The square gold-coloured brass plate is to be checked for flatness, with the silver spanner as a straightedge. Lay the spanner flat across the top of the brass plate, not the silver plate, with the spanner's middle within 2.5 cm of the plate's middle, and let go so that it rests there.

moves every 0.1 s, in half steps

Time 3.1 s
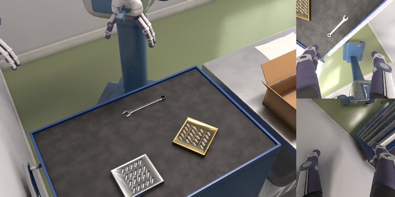C546 R359672464500600499597500474126t500425646i512574647m488574647e382607547 L476649462500600500403500526126t500575645i512426647m488426647e498585546

R502500510 L502500506
R502500508 L502496504
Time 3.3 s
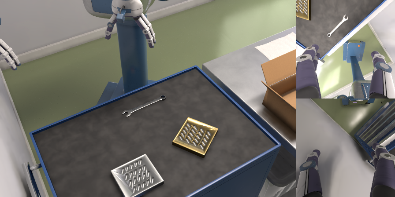C546 R359672464500600499597500474126t500425646i512574647m488574647e382607548 L476649463500600500403500526126t500575645i512426647m488426647e498585546

hold
R504502508
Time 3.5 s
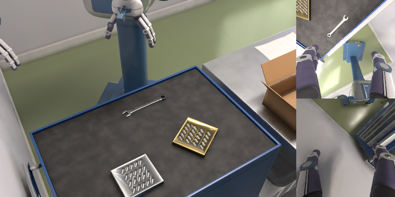C546 R359672464500600499597500474126t500425646i512574647m488574647e382607547 L476649462500600500403500526126t500575645i512426647m488426647e498585546

L500498504
hold
hold
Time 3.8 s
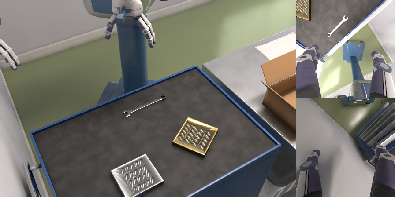C546 R359672464500600499597500474126t500425646i512574647m488574647e382607547 L476649462500600500403500526126t500575645i512426647m488426647e498585546

hold
hold
L502502502500502500500t500499500i500501500m500501500
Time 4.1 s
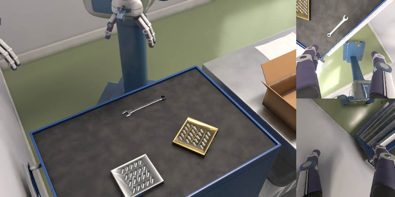C546 R359672464500600499597500474126t500425646i512574647m488574647e382607547 L475649462500600500403500526126t500575645i512426647m488426647e498585546

L508522494500512500500t500488500i500512500m500512500
L512544486500524500500i500512500m500512500
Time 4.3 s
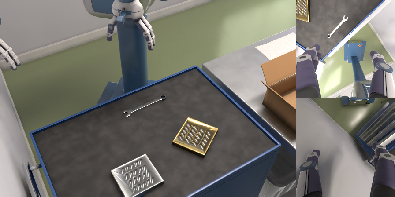C546 R359672464500600499597500474126t500425646i512574647m488574647e382607547 L476652461500600500405500531118t500568646i512433647m488433647e498586545

L518562478500534500500t500489500i500511500m500511500
L521568474498538500500t500493499i500511499m500511499
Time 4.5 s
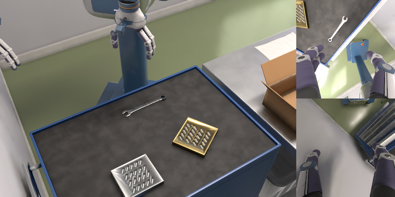C546 R359672464500600499597500474126t500425646i512574647m488574647e382607547 L478659458500600501410500543106t500562646i512439647m488439647e499587542

L521572472498540500500t500494500i500511500m500511500
L519570474498540500500t500494500i500511500m500511500
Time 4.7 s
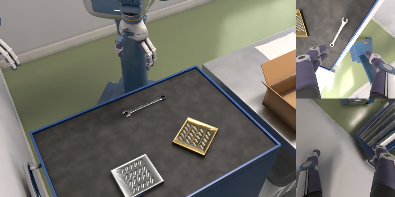C546 R359672464500600499597500474126t500425646i512574647m488574647e382607547 L480667455500600500417500556095t500558646i512447647m488447647e500589538

R502502512 L519570474500540500500t500494500i500512498m500512498
L521570474500540500500t500493500i500512495m500512495
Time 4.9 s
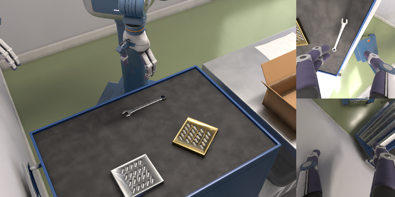C546 R359671464500600499597500474126t500425646i512574647m488574647e382607547 L482674452500600501426500567084t500555646i512454646m488454646e501591534

L521570474498540500500t500492500i500512490m500512490
L521568474498538500500t500491500i500513486m500513486
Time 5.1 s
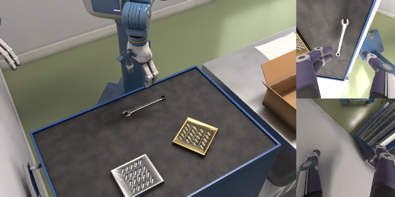C546 R359672464500600499597500474126t500425646i512574647m488574647e382607548 L484682449500600500436500577071t500550646i512463639m488463639e503594529

L518562478498534500500t500491496i500511489m500511489
L516552482498528500500t500491493i500510494m500510494
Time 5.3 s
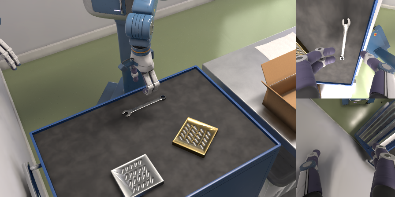C546 R359672464500600499597500474126t500425646i512574647m488574647e382607548 L485688446500600500446500584057t500544644i512470632m488470632e503598525

L508528492498516500500t500491489i500503498m500503498
L504508500500506500500t500488487i500504499m500504499
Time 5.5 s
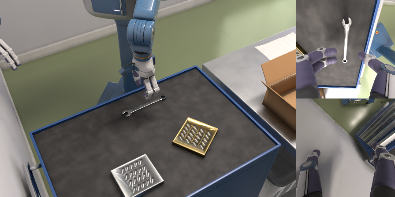C546 R359672464500600499597500474126t500425646i512574647m488574647e382607548 L486691445500600500450500587048t500538637i512473631m488473631e504599523

Lt500489490
Lt500492495i500503500m500503500
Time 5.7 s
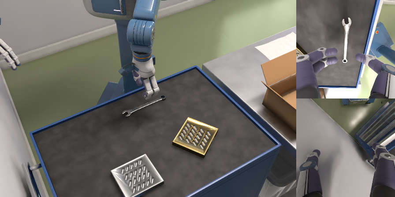C546 R359672464500600499597500474126t500425646i512574647m488574647e382607548 L486691445500600500451500587039t500530630i512474631m488474631e504600523

Lt500496500i500501500m500501500
Lt500502503i500504499m500504499
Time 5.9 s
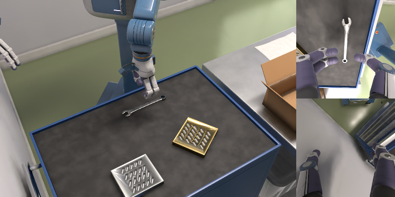C546 R359672464500600499597500474126t500425646i512574647m488574647e382607547 L486691445500600500450500587036t500528630i512475631m488475631e504600523

Lt500498500i500501500m500501500
L504496506
hold
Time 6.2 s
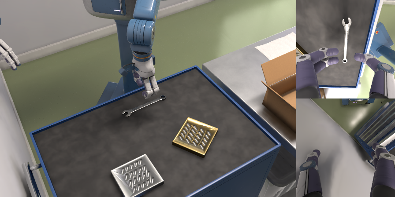C546 R359672464500600499597500474126t500425646i512574647m488574647e382607547 L486691445500600500450500587034t500527630i512477630m488477630e504599523

L502496506t500498499i500499500m500499500
hold
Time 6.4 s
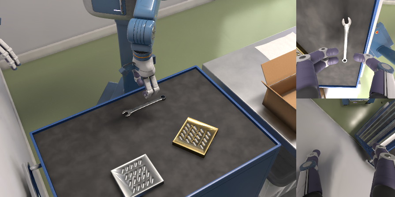C546 R359672464500600499597500474126t500425646i512574647m488574647e382607547 L486690445500600500450500587033t500526630i512476630m488476630e504599523

hold
L502522504i500501500m500501500
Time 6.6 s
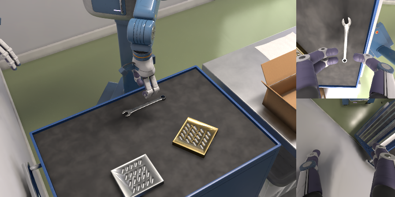C546 R359672464500600499597500474126t500425646i512574647m488574647e382607547 L486690445500600500450500587033t500526629i512476630m488476630e504599523

L502548504t500495498i500504499m500504499
L504570502t500498499i500502499m500502499
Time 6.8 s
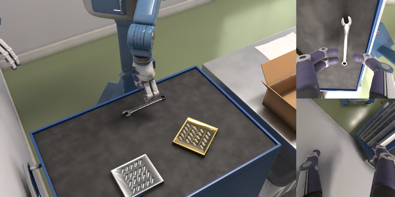C546 R359672464500600499597500474126t500425646i512574647m488574647e382607547 L486697445500600500450500587029t500523629i512478630m488478630e504601522

L504576502t500494497i500505498m500505498
L502564502t500500501i500501500m500501500
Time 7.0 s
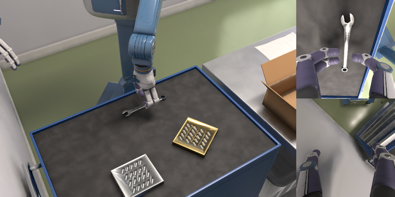C546 R359672464500600499597500474126t500425646i512574647m488574647e382607547 L486705445500600501450499587025t500521628i512479629m488479629e503604519

L502546504t500497499i500504499m500504499
L502530504t500501501i500500501m500500501
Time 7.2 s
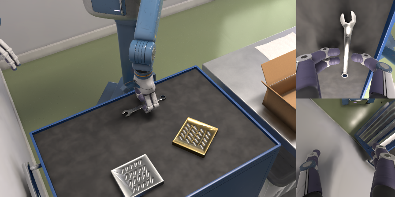C546 R359672464500600499597500474126t500425646i512574647m488574647e382607547 L486709445500600501450499587023t500521628i512481629m488481629e503606517

L502520504t500501501i500499501m500499501
L502510504
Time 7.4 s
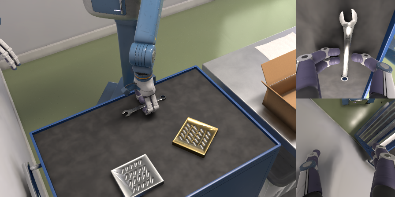C546 R359672464500600499597500474126t500425646i512574647m488574647e382607548 L486711445500600500450500587024t500522629i512480630m488480630e503607516

hold
Lt500501501
Li500498501m500498501
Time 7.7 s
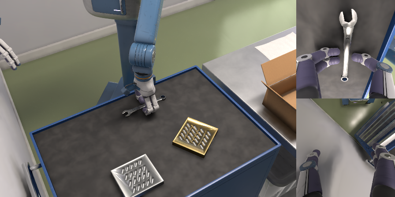C546 R359672464500600499597500474126t500425646i512574647m488574647e382607547 L486711445500600500450500587025t500522629i512480630m488480630e503607516

Lt500495501i500504501m500504501
hold
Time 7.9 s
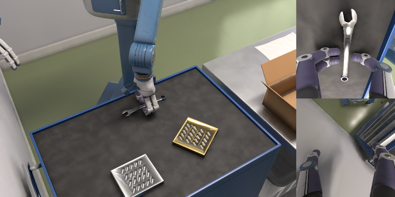C546 R359672464500600499597500474126t500425646i512574647m488574647e382607547 L486711445500600500450500587022t500520629i512481630m488481630e503607516

hold
Lt500497500i500505500m500505500
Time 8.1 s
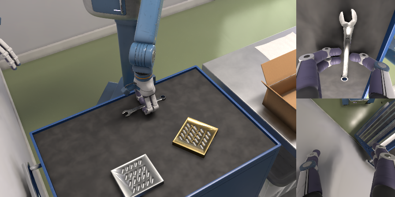C546 R359672464500600499597500474126t500425646i512574647m488574647e382607547 L486711445500600500450500587017t500517629i512483630m488483630e503607516

Lt500498500i500505500m500505500
Lt500498500i500505500m500505500
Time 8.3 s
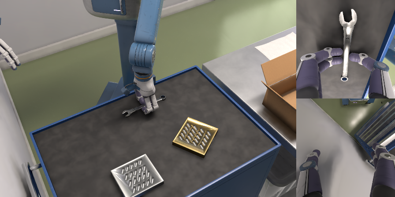C546 R359672464500600499597500474126t500425646i512574647m488574647e382607547 L486711445500600500450500587012t500516629i512486630m488486630e503607516

Lt500497500i500505500m500505500
Lt500497500i500504500m500504500
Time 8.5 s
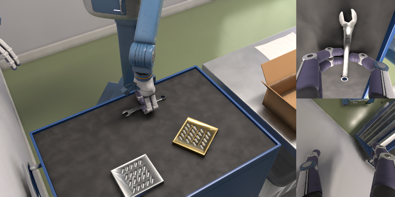C546 R359672464500600499597500474126t500425646i512574647m488574647e382607547 L486711445500600500450500587009t500515629i512489630m488489630e503607516

Lt500501500i500499500m500499500
Lt500498498i500501499m500501499
hold
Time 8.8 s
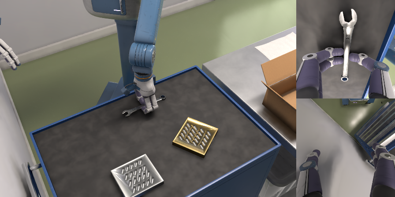C546 R359672464500600499597500474126t500425646i512574647m488574647e382607547 L486711445500600500450500587010t500515629i512488630m488488630e503607516

Lt500497499i500502499m500502499
hold
Li500502500m500502500
hold
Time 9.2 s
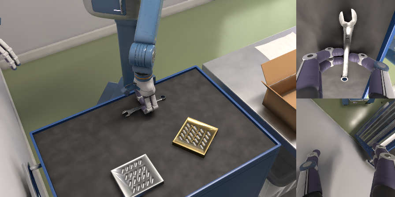C546 R359672464500600499597500474126t500425646i512574647m488574647e382607547 L486711445500600500450500587009t500515629i512489630m488489630e503607516

L502498504
L502492504
L502480504
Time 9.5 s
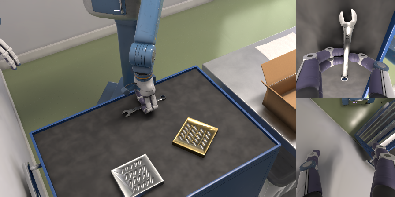C546 R359672464500600499597500474126t500425646i512574647m488574647e382607547 L486711445500600500450500587009t500514629i512489630m488489630e503607516

L502460504498504500500i500503499m500503499
L504442502496508498500t500497499i500503499m500503499
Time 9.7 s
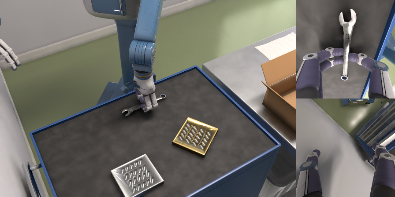C546 R359672464500600499597500474126t500425646i512574647m488574647e382607547 L486708445500600500451500587008t500514629i512489630m488489630e503605518

L510432498496520498500i500504499m500504499
L520430492494530498500t500496498i500504498m500504498
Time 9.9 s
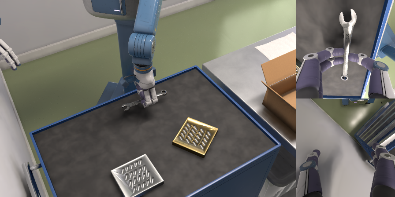C546 R359672464500600499597500474126t500425646i512574647m488574647e382607547 L487701444501600498457502590008t500514629i512489631m488489630e504603520

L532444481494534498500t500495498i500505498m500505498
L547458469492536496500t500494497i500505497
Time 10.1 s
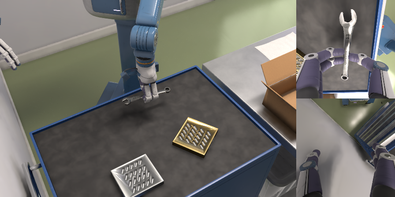C546 R359672464500600499597500474126t500425646i512574647m488574647e382607547 L489695442501600496468504595008t500514629i512490631m488490631e506601522

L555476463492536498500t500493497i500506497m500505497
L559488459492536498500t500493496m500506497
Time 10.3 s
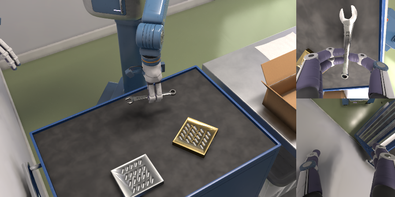C546 R359672464500600499597500474126t500425646i512574647m488574647e382607547 L494692438501600493481507598007t500514629i512490631m488490631e510602521

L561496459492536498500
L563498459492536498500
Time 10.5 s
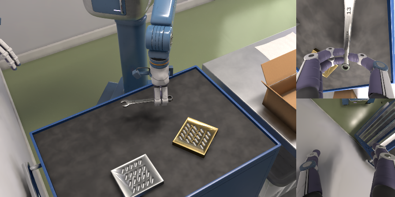C546 R359672464500600499597500474126t500425646i512574647m488574647e382607548 L500692433500600491494509599004t500512628i512491630m488491630e514604519

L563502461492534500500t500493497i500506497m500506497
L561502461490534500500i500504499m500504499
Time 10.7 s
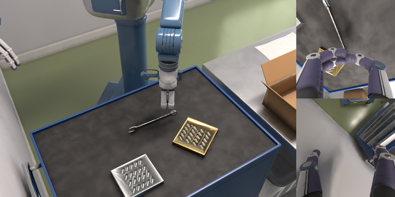C546 R359672464500600499597500474126t500425646i512574647m488574647e382607548 L507692428498599488507512599000t500507626i512495628m488495628e518607517

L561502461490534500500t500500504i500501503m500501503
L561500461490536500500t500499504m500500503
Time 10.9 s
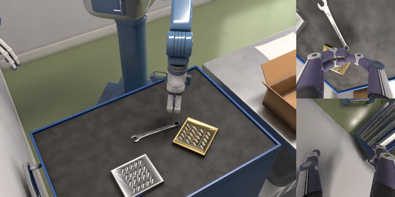C546 R359672464500600499597500474126t500425646i512574647m488574647e382607548 L512692424496599485519515597000t500507627i512496629m488496629e521610515

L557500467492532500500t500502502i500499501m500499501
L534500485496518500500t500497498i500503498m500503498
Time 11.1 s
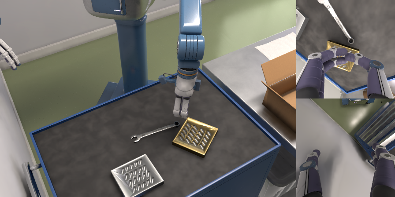C546 R359672464500600499597500474126t500425646i512574647m488574647e382607548 L518693419494598483531518593000t500507629i512496631m488496631e524614513

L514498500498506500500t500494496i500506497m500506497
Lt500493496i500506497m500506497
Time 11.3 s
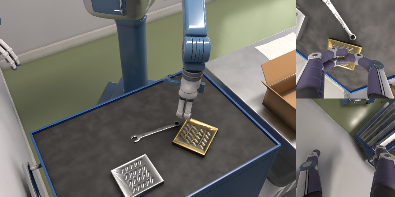C546 R359672464500600499597500474126t500425646i512574647m488574647e382607548 L520693418493598483534518592000t500506628i512497630m488497630e524616512

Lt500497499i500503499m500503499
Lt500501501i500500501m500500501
